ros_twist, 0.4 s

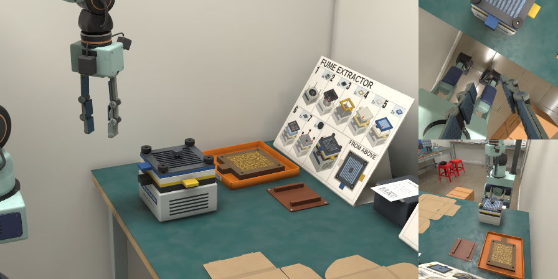R 287 -3 263, 0 1 -100, 71 -71 -1, 46. Base. Camera -48 -1366 806, 37 85 -38, 92 -39 1

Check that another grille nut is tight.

finished: true
